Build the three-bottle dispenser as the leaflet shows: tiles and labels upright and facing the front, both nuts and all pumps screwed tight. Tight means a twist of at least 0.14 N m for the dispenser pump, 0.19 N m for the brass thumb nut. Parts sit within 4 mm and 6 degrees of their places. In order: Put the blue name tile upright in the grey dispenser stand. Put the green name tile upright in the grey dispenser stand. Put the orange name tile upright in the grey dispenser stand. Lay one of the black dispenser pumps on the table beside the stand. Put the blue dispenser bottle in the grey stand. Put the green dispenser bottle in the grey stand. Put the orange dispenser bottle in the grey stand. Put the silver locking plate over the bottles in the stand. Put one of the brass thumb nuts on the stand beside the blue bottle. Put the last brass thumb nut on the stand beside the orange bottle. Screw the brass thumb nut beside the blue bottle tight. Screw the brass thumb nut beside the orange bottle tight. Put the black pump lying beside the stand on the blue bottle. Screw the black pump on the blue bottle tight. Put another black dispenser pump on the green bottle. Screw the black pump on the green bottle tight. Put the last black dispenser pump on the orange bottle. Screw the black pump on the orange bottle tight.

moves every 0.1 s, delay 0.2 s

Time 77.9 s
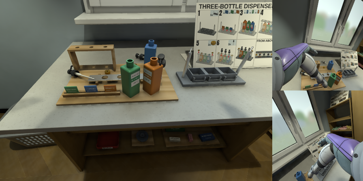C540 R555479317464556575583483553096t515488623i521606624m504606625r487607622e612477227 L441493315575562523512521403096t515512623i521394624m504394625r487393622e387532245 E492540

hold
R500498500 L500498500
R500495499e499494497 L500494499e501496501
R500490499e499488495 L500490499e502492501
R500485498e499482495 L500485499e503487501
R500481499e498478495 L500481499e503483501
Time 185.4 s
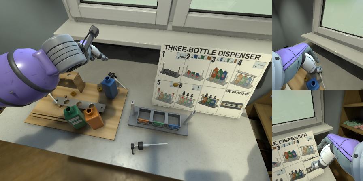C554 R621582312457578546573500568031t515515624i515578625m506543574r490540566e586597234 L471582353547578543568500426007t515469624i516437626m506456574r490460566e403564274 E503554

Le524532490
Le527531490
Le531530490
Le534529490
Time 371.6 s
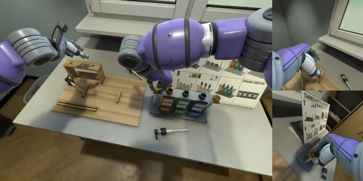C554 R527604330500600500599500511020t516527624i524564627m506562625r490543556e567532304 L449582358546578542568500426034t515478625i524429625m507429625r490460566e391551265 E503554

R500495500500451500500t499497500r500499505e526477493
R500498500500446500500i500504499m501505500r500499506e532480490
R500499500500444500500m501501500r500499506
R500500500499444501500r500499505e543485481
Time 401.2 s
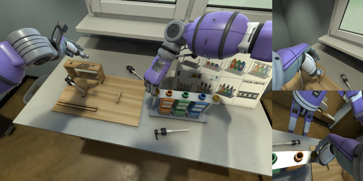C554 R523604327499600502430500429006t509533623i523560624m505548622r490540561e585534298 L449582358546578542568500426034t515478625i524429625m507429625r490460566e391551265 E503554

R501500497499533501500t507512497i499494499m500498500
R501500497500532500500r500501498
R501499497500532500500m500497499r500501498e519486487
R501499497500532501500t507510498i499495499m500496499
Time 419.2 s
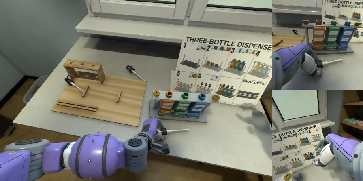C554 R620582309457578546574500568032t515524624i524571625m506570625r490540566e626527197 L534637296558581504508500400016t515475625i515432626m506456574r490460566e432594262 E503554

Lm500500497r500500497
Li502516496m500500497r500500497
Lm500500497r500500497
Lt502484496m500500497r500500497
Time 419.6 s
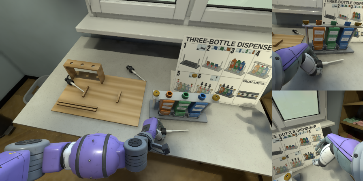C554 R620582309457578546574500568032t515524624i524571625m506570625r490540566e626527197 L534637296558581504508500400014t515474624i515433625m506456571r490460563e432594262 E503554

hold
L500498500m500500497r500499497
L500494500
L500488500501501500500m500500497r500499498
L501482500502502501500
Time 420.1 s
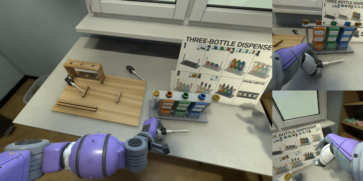C554 R620582309457578546574500568032t515524624i524571625m506570625r490540566e626527197 L534637296558581504508500400014t515474624i516434625m506456567r490459559e432594262 E503554

L502477501504505503500m500499498r500499499
L503474502507508505500e502492516
L504473502509510506500e502490520
L505474503511511507500e504490519
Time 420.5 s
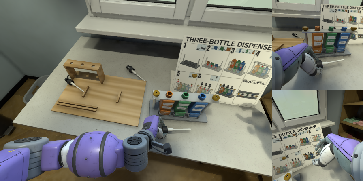C554 R620582309457578546574500568032t515524624i524571625m506570625r490540566e626527197 L534630296557582505505503400014t515474624i516434625m506456564r490458557e432593264 E503554

L506474503512513508500e504489520
L507475502512513508500e504488520
L506476502512513508500e504487520
L506475503512513508500e504485520
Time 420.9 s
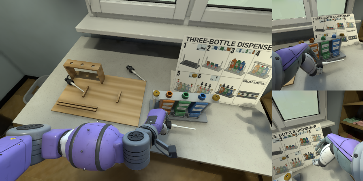C554 R620582309457578546574500567032t515524624i524571625m506570625r490540566e626527197 L536619297549586509487518402015t515474624i516434625m506455563r490458556e433589272 E503554

L505475502512513508500e504485520
L506475502512513508500e505483521
L506476502512513507500e505482520
L505476502512513507500e504481519
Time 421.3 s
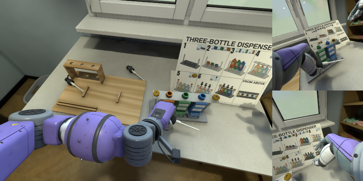C554 R620582309457578546574500567032t515524624i524571625m506570625r490540566e626527197 L538608298541590517466532411015t515474624i516434625m506455563r490458556e435583281 E503554

L505476502512513508500e505479520
L505476502512512508500e506478519
L506476502511512508500e506476519
L506476502511513508500e505475518
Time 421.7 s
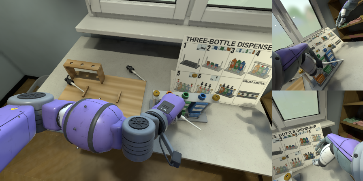C554 R620582309457578546574500567032t515524624i524571625m506570625r490540566e626527197 L540598300535590526446542427015t515474624i516434625m506455563r490458556e437574290 E503554

L505475502512513508500e504473517
L505476502512513507500e503472516
L505477502512513507500
L505476502512513508500
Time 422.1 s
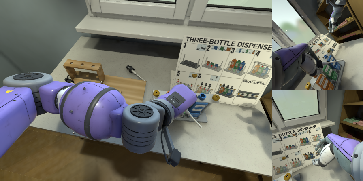C554 R620582309457578546574500568032t515524624i524571625m506570625r490540566e626527197 L542588301530589536429545446015t515474624i516434625m506455563r490458556e439564297 E503554

L505477502512513508500
L507479503512513508500
L510483505512512507500
L513489508511512507500e507472508
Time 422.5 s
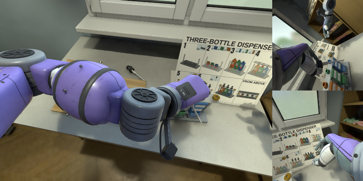C554 R620582309457578546574500568032t515524624i524571625m506570625r490540566e626527197 L544577302527584546416544469015t515474624i516434625m506455563r490458556e440552303 E503554

L515494510512513508500
L518497512512513508500
L520500512512513508500
L521500513512513507500
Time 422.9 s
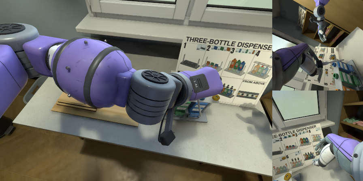C554 R620582309458578546574500567032t515524624i524571625m506570625r490540566e626527197 L549572306527578556407537493015t515474624i516434625m506455563r490458556e443540307 E503554

L520500512512513507500
L520500512512513508500t503483496i502515495r500499499
L520501513512513508500
L521501513512513507500
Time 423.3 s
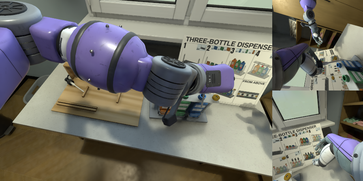C554 R620582309458578546574500567032t515524624i524571625m506570625r490540566e626527197 L558572311530571564405525517015t515474624i516434625m506455563r490458556e450532309 E503554

L519501512511512507500e520475499
L517500511510510507500
L513500509508508505500
L509501505505506503500
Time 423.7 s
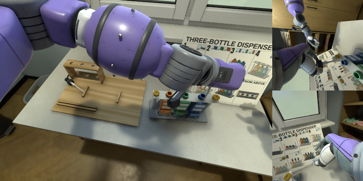C554 R620582309458578546574500567032t515524624i524571625m506570625r490540566e626527197 L567572317535563569408510538014t516474624i515434625m506455563r490457555e458522309 E503554

L504500503503503502500
hold
hold
L500500500
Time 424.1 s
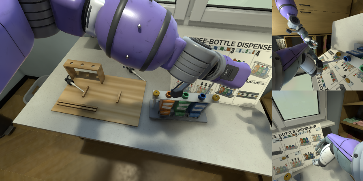C554 R620582309457578546574500567032t515524624i524571625m506570625r490540566e626527197 L571572320538559572411500546014t516474624i515434625m506455563r490457555e463517308 E503554

hold
L501501500
L501504499501500500500
L501506499
L500508500
L500508500t500484496
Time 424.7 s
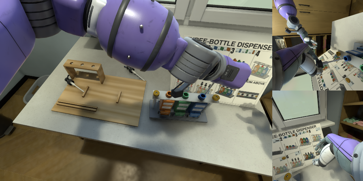C554 R620582309457578546574500568032t515524624i524571625m506570625r490540566e626527197 L571573320537558572411500546014t516474624i515434625m506455563r490457555e463517308 E503554

L500506500
L500503500501500500500
hold
hold
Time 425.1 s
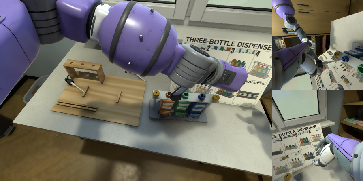C554 R620582309457578546574500568032t515524624i524571625m506570625r490540566e626527197 L571576320537558572411500546015t515474624i515434625m506455563r490457555e463520308 E503554

hold
L500504500
L500510500
L500519500
L500525500500500501500
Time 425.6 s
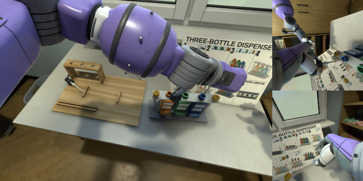C554 R620582309457578546574500567032t515524624i524571625m506570625r490540566e626527197 L571576320537558573411499546015t515474624i515434625m506455563r490457555e463521309 E503554

L500529500
L500530500
L499527500
L499524500t502483496
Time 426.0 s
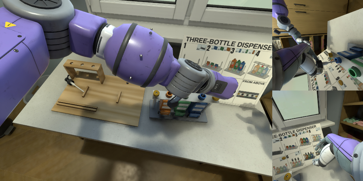C554 R620582309457578546574500567032t515524624i524571625m506570625r490540566e626527197 L571586320537558573411499546015t515474624i515434625m506455563r490457555e464530309 E503554

L500520500
L500517500
L500512500
L500507500
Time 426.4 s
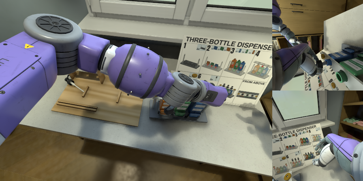C554 R620582309457578546574500568032t515524624i524571625m506570625r490540566e626527197 L571596320537558573411498546014t515474624i515434625m506455563r490457555e464540308 E503554

L500505501
L500504501
L499502500
L498501499
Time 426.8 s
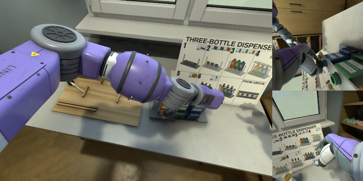C554 R620582309457578546574500568032t515524624i524571625m506570625r490540566e626527197 L571600320537558573411499546014t515474624i515434625m506455563r490457555e464543307 E503554

L499501498e501497501
L501501498e502497501
L502501499
L502502500
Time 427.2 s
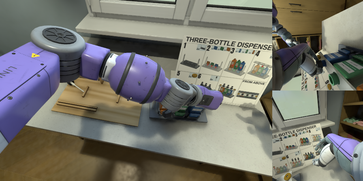C554 R620582309457578546574500568032t515524624i524571625m506570625r490540566e626527197 L571601320537558573411499546014t515474624i515434625m506455563r490457555e464543307 E503554

L501501502
L500501502
L499501501
L499501499
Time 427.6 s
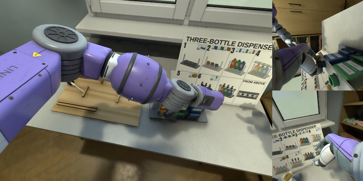C554 R620582309457578546574500567032t515524624i524571625m506570625r490540566e625527197 L571601320537558573411499546014t515474624i515434625m506455563r490457555e464543307 E503554

hold
hold
hold
L500500500501500500500t501491498i501508498
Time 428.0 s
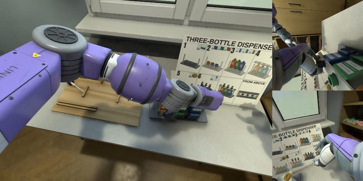C554 R620582309457578546574500567032t515524624i524571625m506570625r490540566e625527197 L571602320537558573411499546014t515474624i515434625m506455563r490457555e464543307 E503554

L500500500501500499500t500501500i500501500
Li500499500
L500500500499500500500t500501500i500499500
L500500500500500501500t500501500i500498500
L500500500501500500500t500502500i500497500
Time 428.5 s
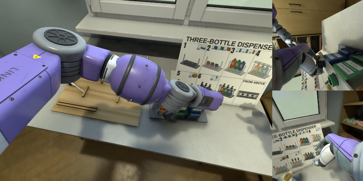C554 R620582309457578546574500568032t515524624i524571625m506570625r490540566e626527197 L571602320537557573411499546017t515476625i515432625m506455563r490457555e464544307 E503554

L499498498t500507500i500493500m500501504r500502504
L497494495499500500500t500505500m500500506r500503506
L495488491i500497500m500500506r500503507
L494485488i500499500m500500506r500501506
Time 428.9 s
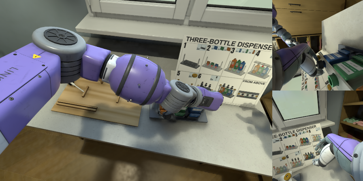C554 R620582309457578546574500568032t515524624i524571625m506570625r490540566e625527197 L571601319537557573411499546024t515480625i515427625m506456565r490458558e464544307 E503554

L493483486m500501505r500500504
L493483486r500500503
L495487490
L496492494m500500501
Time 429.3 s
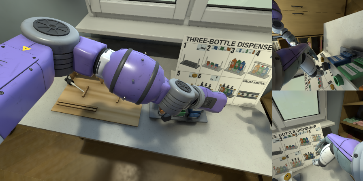C554 R620582309457578546574500568032t515524624i524571625m506570625r490540566e626527197 L568595314537558573411499546026t515482625i515425625m506457573r490460565e461540308 E503554

L498497497
hold
hold
R495500501499499499500t500497500i500503500m500503500 L496499502498498498500
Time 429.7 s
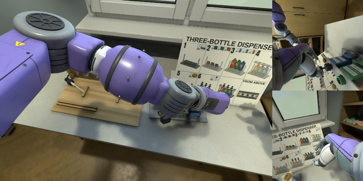C554 R620582309457578546574500568032t515524624i524571625m506570625r490540566e625527197 L567592311537558573411499546026t515482625i515425625m506457574r490460566e460538308 E503554

R489501503497498497500 L491499504496495496500
R480501506495496494500 L483498507493490492500
R471501509493494491500 L477497511491486488500
R461502511491491488500 L470497514488482484500e461535487
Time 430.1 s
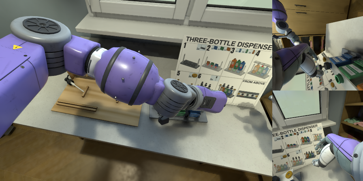C554 R617582310459580543572500569037t514521624i524573625m506573625r490540566e626527198 L564591312536559572409504542026t515482625i515425625m506457574r490460566e457540308 E503554

R455504512490490486500 L465496515487479482500e459537482
R451504514489489484500 L462496516486477481500e459538477
R451504514488489484500 L463496517486477481500e464535474
R451504514488490484500 L464496517486477481500e468530473
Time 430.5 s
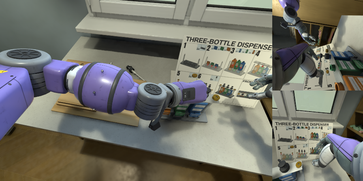C554 R600584314470592527563497578038t515521624i524573625m506573625r490540566e630528211 L551590318531564570406532512026t515482625i515425625m506457574r490460566e442553303 E503554

R452504514488490485500 L463496517486477481500e471526473
R458504512490491487500 L462496516486477481500e474523474
R466503509492492489500 L462495516485477481500e477519475
R476502506494495492500 L463495516486478481500e481515477
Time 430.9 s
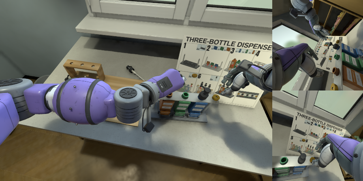C554 R580586319489599508549498587038t515521624i524573625m506573625r490540566e630529239 L535588325527571565421555473026t515482625i515425625m506457574r490460566e428566292 E503554

R485501504496497495500 L464495516487478481500e483511479
R493501502 L463496517486477481500e485509481
R498500500 L463496517485477481500e488507484
L463496516485477481500e489505486
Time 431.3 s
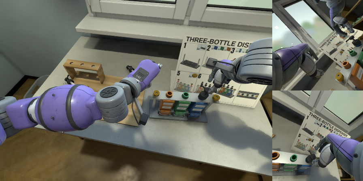C554 R571587321500600500543500590038t515521624i524573625m506573625r490540566e625529257 L518586331528577558453564439026t515482625i515425625m506457574r490460566e419572282 E503554

L463496516486477481500e490503488
L462496517486477482500
R500501500 L462496517485478482500
L462496516486478482500
